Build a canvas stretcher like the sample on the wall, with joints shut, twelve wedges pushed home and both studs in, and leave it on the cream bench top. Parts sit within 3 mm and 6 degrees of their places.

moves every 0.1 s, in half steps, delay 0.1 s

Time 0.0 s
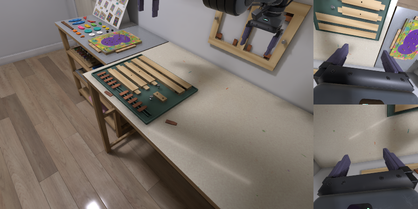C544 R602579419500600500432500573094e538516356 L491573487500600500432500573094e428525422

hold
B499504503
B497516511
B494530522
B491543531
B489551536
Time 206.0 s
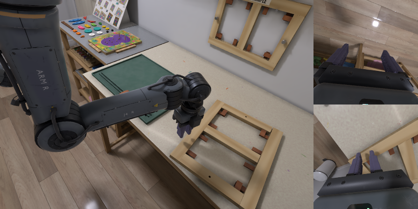C544 R530633353501600499584500554024e449578312 L364676407500600500425500566094e335557351

R417502575500438502500
R419500575502438500500
R416500573502436500500
R414500573500436502500
R417500575500438502500
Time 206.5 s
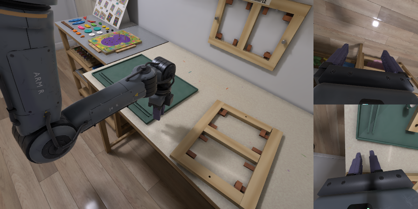C544 R506633373501600500539500592024e447577305 L364676407500600500425500566094e335557351

R419500577502438502500
R419500575500438500500
R417500575500438500500
R417500575500438502500
R419500575500438502500
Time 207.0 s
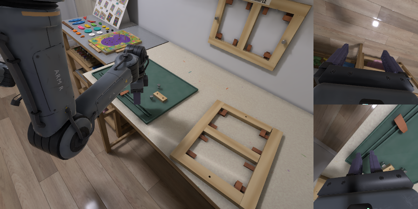C544 R483633394501600500479500598024e454578308 L364676407500600500425500566094e335557351

R422500570500442500500
R431500561502448500500
R455500540502464502500
R476500521500482502500
R491500507
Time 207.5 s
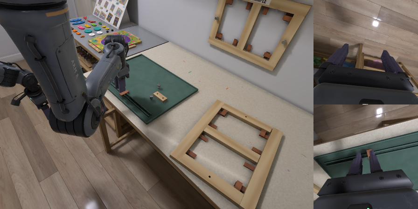C544 R463633411501600500435500576024e456579321 L364676408500600500425500566094e335557351

hold
hold
R500500500500500500500
hold
R504504503500498500500
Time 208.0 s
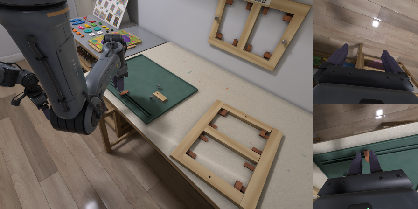C544 R462633412500600500433500574024e456579322 L364676407500600500425500566094e335557351

R507510507
R507522505
R502534502
R500540500
R500536500
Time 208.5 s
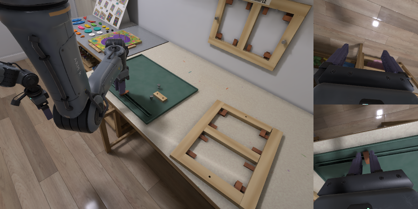C544 R463639413500600500432500573024e458579324 L364676407500600500425500566094e335557351

R500524500
R500514500
hold
hold
R500500500500500500493
hold
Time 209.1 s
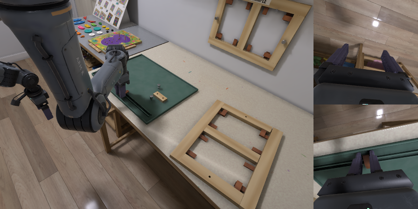C544 R463644413500600500432500573024e459579324 L364676407500600500425500566094e335557351

hold
hold
hold
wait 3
R502488500
R505476495500504500500
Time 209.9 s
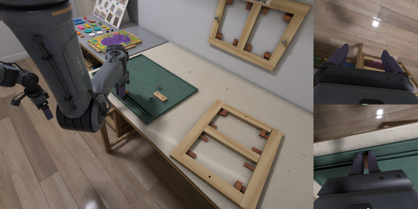C544 R463644413500600500432500573018e459579324 L364676407500600500425500566094e335557351

R518468484500520500500
R535468470500536500500
R555480455500554500500
R566494446500568500500
R571500441500572500500
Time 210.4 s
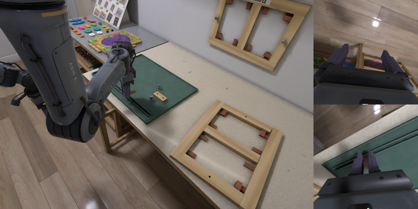C544 R471637407500600500454500589018e457579318 L364676407500600500425500566094e335557351

R573500439500574500500
R571500439500574500500
R571500441498574500500
R571500441498574498500
R573500441500574498500
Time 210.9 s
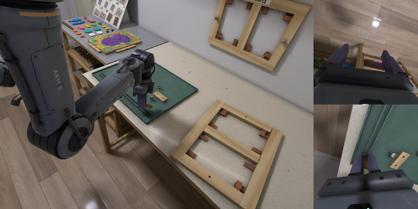C544 R491637390499600500523500597018e453578308 L364676407500600500425500566094e335557351

R573500441500574498500
R571500441500574500500
R571500441500574500500e489500509
R571500441498574500500e496502513
R573500441498574498500
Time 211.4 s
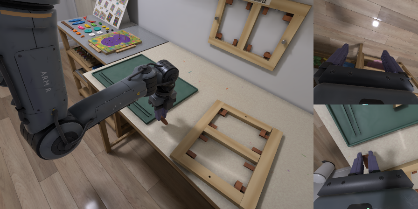C544 R513637371499600500586500551018e449578307 L364676407500600500425500566094e335557351

R573500441500574498500
R573500441500574498500
R571500441498574500500
R573500439498574500500
R573500441500572498500
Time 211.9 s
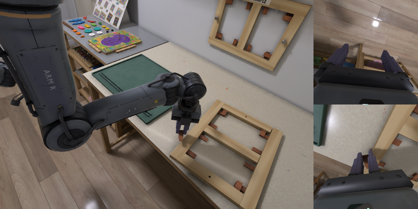C544 R533637354499600500598501481018e453579313 L364676407500600500425500566094e335557351

R562504448500564498500
R549512460498552500500
R533520474498532500500
R515522488500514498500
R502516498
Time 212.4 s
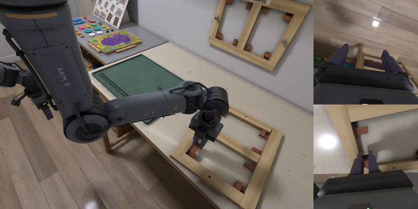C544 R547640343500600500578500438018e462579319 L364677407500600500425500566094e335557351

hold
hold
hold
hold
hold
hold
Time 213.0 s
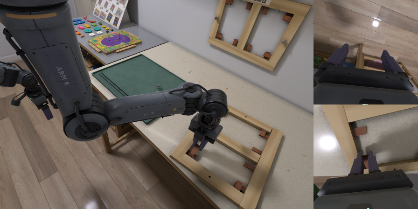C544 R546641343500600500578500437018e462579320 L364676407500600500425500566094e335557351

R502500498500502500500
hold
R502506500500502500500
R500512500
R500514500
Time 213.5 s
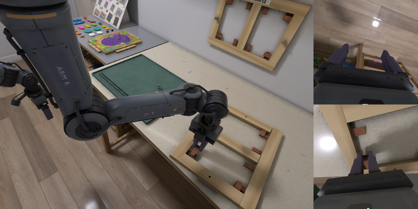C544 R547642343500600500577500436018e462579320 L364676407500600500425500566094e335557351

R498514500
R496510497
R493504493
R490500487
R488500483
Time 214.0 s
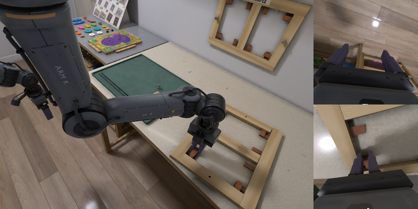C544 R546644342500600500577500436018e461579322 L364676407500600500425500566094e335557351

R488500485
R490500487
R493502491
R496502497500500502503
hold
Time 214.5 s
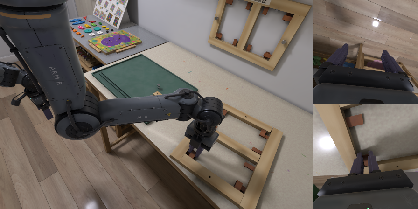C544 R543645338500600500577500436018e458579321 L364676407500600500425500566094e335557351

R500500500
hold
hold
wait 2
R500492500
R500480502
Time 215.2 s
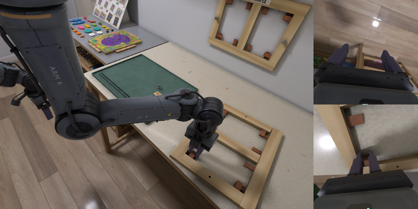C544 R543644338500600500577500436021e458579321 L364676407500600500425500566094e335557351

R505464507
R510454519
R523464541
R534480564500500500527
R542492581
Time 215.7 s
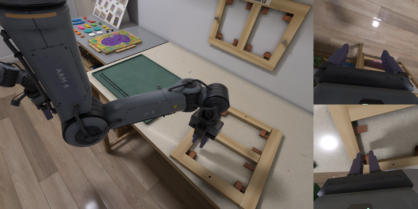C544 R547635345500600500577500436021e463579316 L364677407500600500425500566094e335557351

R545498589500498500500
R546500591
R545498589
R545498589
R545498589
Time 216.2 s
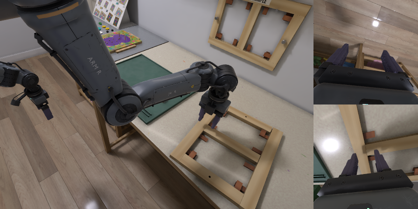C544 R559635369500600500578500437048e480576330 L364676407500600500425500566094e335557351

R542500581500498500500
R535500568
R522498544e522480532
R511498523
hold
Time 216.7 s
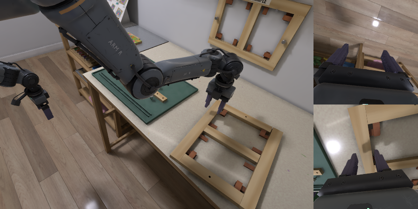C544 R568635387499600499578500437048e492567346 L364676408500600500425500566094e335557351

R500500502
hold
hold
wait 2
R500504500
R500510500
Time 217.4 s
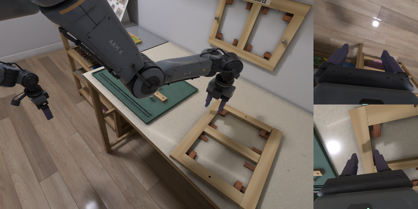C544 R569635388500600500578500437048e492567346 L364676407500600500425500566094e335557351

R500524500
R500536500
R500538500
R500536500502500498500
R500526500
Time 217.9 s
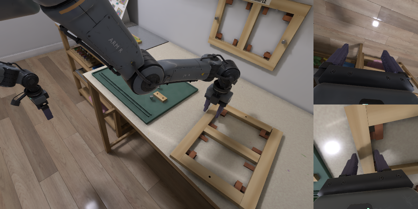C544 R569643388500600500578500437048e493566349 L364676407500600500425500566094e335557351

R500514500
hold
R500500500
R500500500500500500482
hold
R500500500
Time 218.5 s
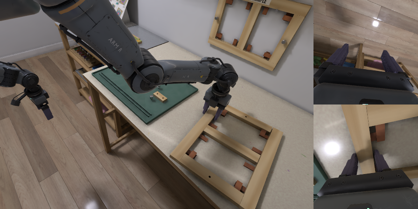C544 R569646388500600500578500437048e493565350 L364676407500600500425500566094e335557351

hold
hold
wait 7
R502502498
hold
R504502498
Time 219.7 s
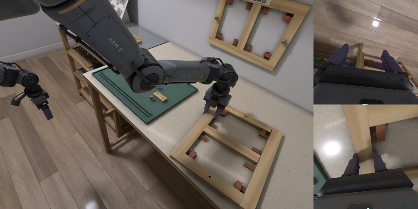C544 R569646388500600500578500437039e493565350 L364676407500600500425500566094e335557351

R506502497
hold
hold
hold
hold
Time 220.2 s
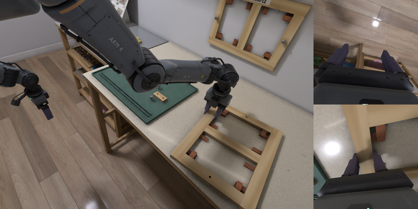C544 R569646388500600500578500437039e493565350 L364676408500600500425500566094e335557351

R502500498500498500510
R500500498500498500509
hold
hold
R502500500
hold
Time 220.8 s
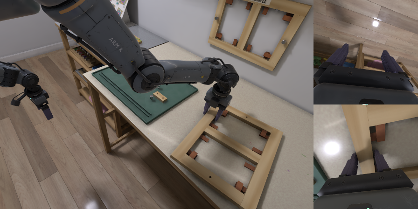C544 R569646387500600500578500438048e493565350 L364676407500600500425500566094e335557351

R500500500
hold
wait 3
R500492500
R498482500
R492462501
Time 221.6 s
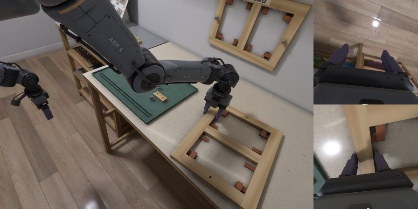C544 R569645387500600500578500438048e493565350 L364676407500600500425500566094e335557351

R480446504498498500500
R453446514498492500500
R424456523500488500478
R403478528500484502500
R395494531500484502500
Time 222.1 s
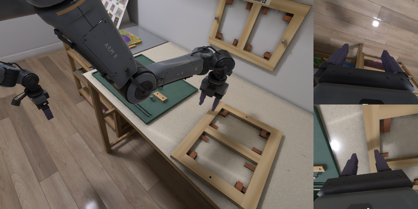C544 R560632390501600500581499442048e486571343 L364677407500600500425500566094e335557351

R395500531500484502500
R395502531500482502500
R397502531500482500500e460514467
R397500531500484500500e466512470
R397500531500484502500e473508475
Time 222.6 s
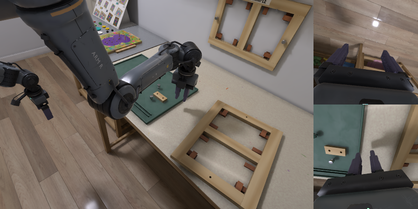C544 R531632399501600500590499456026e474576333 L364676407500600500425500566094e335557351

R399500531500484502500e477506481
R405500528500486502500e482504486
R418500524500486502500e487502492
R446500517500490500500e489500495
R471500510500496500500e494500499
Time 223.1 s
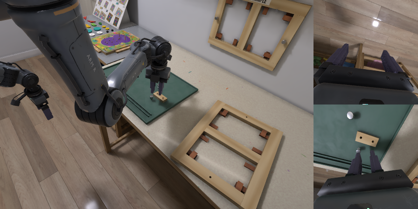C544 R504632407500600500595500470026e469578328 L364676407500600500425500566094e335557351

hold
R498500500
hold
hold
R500504502
R500510502
